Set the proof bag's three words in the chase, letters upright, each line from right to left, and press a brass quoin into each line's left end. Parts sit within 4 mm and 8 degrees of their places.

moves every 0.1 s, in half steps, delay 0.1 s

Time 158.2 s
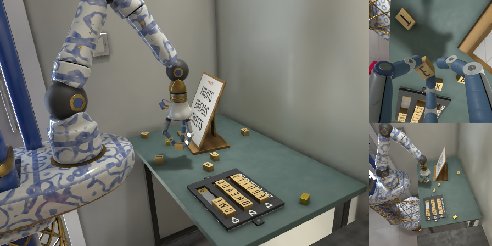C521 R494606477495600498595506531029t500475647i517510644m480513646e450478473

R546502376500454506500
R546506376500454506500
R546508376500456506500
R546514380500456506500
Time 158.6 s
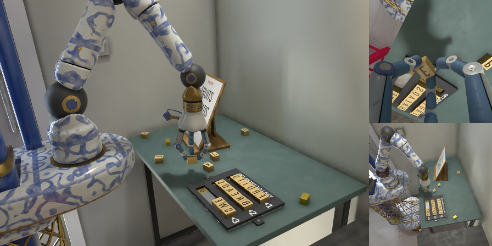C521 R504607451491600497579509561029t500475647i517510644m480513646e462481461

R543518386500458504500
R537520404500464504500
R526520425500472504500
R516516455500482502500
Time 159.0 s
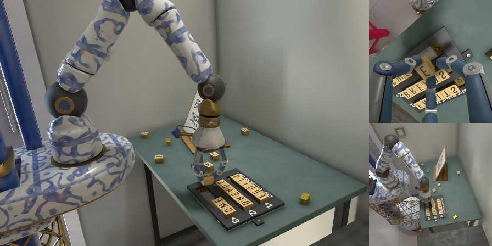C521 R512610428488599495558511580029t500475647i517510644m480513646e472486451

R509510480500492500500
R504504494
R500502498
hold
